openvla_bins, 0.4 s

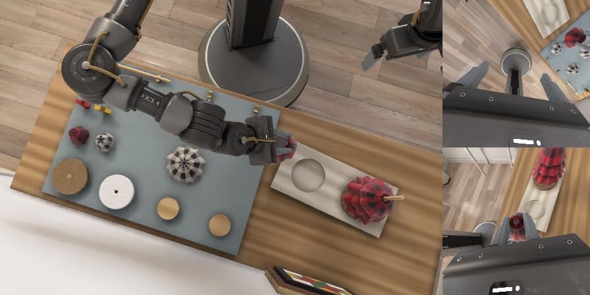R 159 -12 964, 70 4 71, 9 99 -15, 29. L 362 -187 812, 0 16 99, -97 23 -4, 110. Base. Camera 1182, 0 -16 -99

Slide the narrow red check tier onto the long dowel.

183 151 81 128 134 172 46 128 128 128 128 128 128 255 128 128 128
